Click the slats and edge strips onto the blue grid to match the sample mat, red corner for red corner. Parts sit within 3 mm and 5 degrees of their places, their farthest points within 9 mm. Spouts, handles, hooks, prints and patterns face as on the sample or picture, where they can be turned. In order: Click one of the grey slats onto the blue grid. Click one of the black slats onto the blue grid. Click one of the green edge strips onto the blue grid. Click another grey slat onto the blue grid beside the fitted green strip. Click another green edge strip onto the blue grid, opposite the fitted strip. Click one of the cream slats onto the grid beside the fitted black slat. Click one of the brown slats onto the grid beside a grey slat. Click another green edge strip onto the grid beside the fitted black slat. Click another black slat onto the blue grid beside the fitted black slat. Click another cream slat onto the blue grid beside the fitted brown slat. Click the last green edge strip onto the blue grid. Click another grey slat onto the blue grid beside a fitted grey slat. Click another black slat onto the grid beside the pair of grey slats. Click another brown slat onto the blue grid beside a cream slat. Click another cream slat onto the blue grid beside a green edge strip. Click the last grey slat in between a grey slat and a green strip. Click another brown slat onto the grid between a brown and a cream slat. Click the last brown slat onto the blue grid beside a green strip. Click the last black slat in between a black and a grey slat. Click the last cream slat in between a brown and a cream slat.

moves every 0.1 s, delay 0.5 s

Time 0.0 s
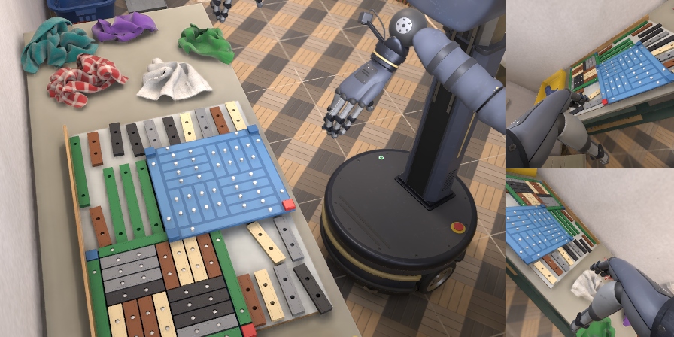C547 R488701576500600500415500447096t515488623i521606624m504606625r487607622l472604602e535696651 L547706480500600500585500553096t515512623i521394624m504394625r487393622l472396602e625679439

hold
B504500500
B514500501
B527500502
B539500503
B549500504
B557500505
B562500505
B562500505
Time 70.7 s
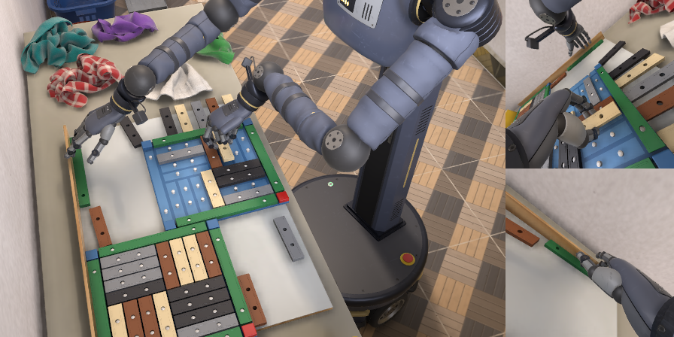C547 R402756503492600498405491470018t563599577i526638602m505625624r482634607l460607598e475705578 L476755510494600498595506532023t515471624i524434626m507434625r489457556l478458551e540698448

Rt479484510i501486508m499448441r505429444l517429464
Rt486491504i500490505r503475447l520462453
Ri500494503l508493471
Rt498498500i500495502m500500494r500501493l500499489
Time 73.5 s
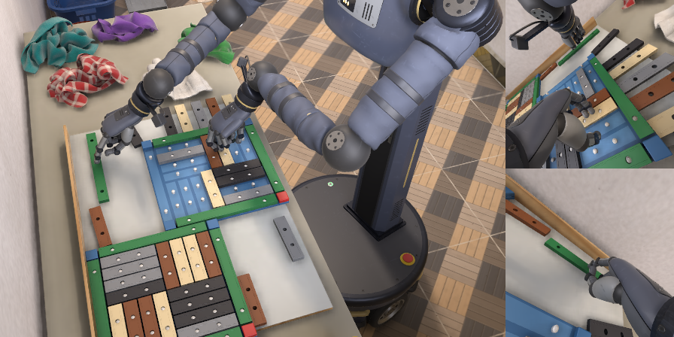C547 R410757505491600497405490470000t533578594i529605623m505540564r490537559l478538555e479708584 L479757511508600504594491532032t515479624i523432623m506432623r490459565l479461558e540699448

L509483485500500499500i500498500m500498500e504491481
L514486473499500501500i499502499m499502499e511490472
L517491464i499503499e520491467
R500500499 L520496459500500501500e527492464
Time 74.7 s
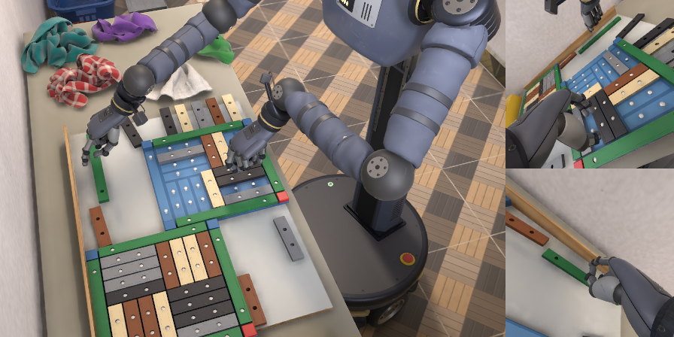C547 R406755501500600500405500470000t533578594i529610621m505540564r490537559l478538555e474704576 L496750479507600502594492532037t515479624i524428626m506427626r490459566l478461560e560691421

L522503456499500502500e542480485
L520508460e537484490
L517511466499500501500e530488494
L512511475499500501500e521492497
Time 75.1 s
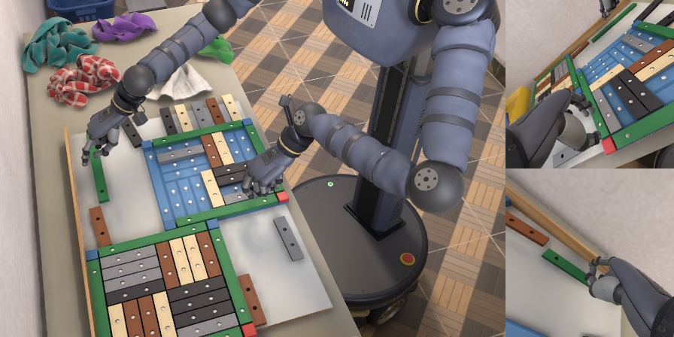C547 R406756501500600500405500470000t533578594i529610621m505540564r490537559l478538555e474704576 L504750462505600502594494532036t515479624i524428626m506427626r490459566l478461560e578683409

L508509484
L504505492500500501500
hold
L500500500
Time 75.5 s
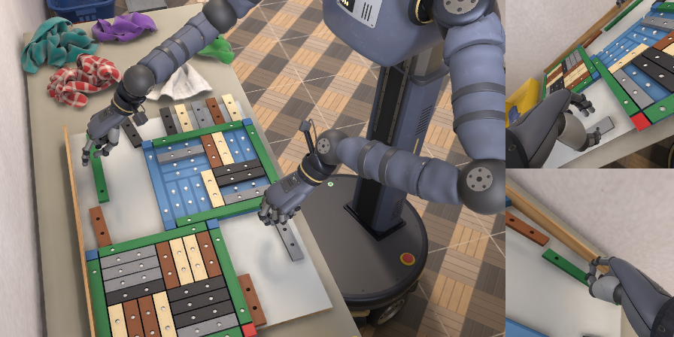C547 R406755501500600500405500470000t533578594i529610621m505540564r490537559l478538555e474704576 L513753445503600501595497532036t515479624i524428626m506427626r490459566l478461560e594676404

hold
hold
Rt500493508i499499501m500499504
Rt497472524i497498502m500499521r500501501
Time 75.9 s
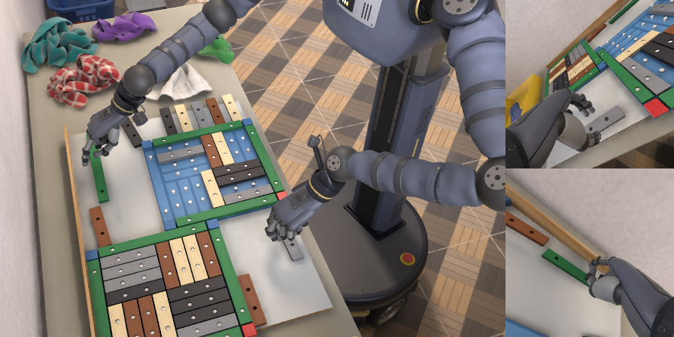C547 R406755501500600500405500470000t533578594i529610621m505540564r490537559l478538555e474704576 L515755440502600501595498532036t515479624i524428626m506427626r490459566l478461560e598675404

Rt491444531i496496502m500526552r500501503l500500502
Rt485422521i496496502m501559555r500502506l501500502
Rt487443509m501559537r500502506l501501504
Rt490460498m501540511l501501504
Rt495483496m500520500
hold
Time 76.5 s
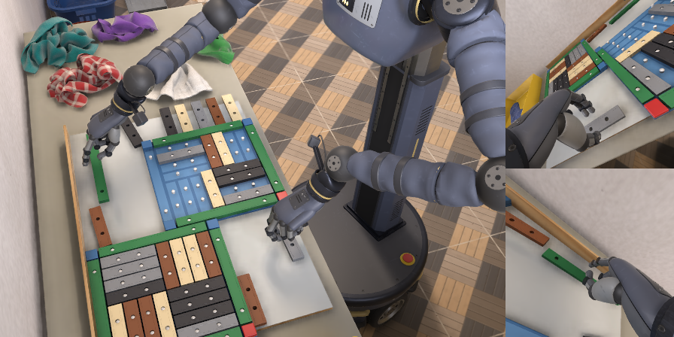C547 R406756501500600500405500470005t530554616i526608623m505540588r490538560l478538555e474704576 L515756440502600501595498532036t515479624i524428626m506427626r490459566l478461560e598675404

Rt499496499
hold
hold
hold
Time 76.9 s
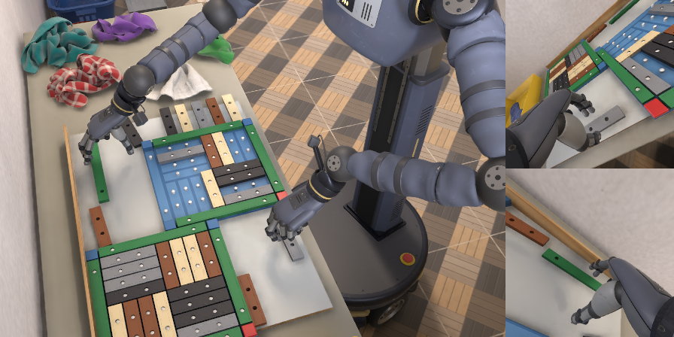C547 R406756501500600500405500470096t516492624i524606624m506600626r490540566l479539560e474704576 L515755440502600501595498532036t515479624i524428626m506427626r490459566l478461560e598675404

hold
R499500500t500511501i500489501m500493500
R498500499t500516501i500484501m500488500
R496501498500500499500t500515501i500485501m500488500
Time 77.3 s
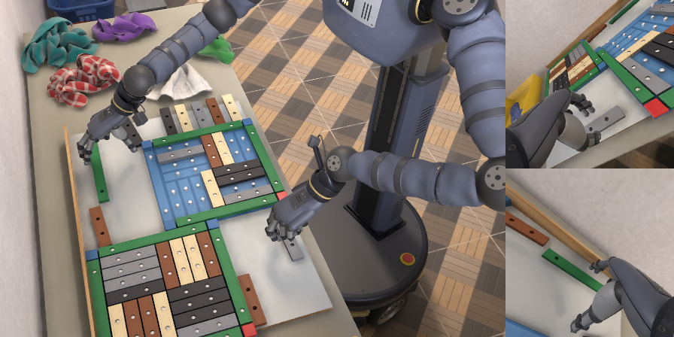C547 R406756501500600500405500470096t515488623i524606624m506606625r490540566l479539560e474704576 L515755440502600501595498532036t515479624i524428626m506427626r490459566l478461560e598675404

R495501498t500512500i500487500m500488500
R495500498t500514500i500487500m500488500
R495500499t500514500i500488500m500488500
R494500499t500512500i500488500m500488500
R494501498t500509500i500495500m500488500
R494501498t500502500i500495500m500489500
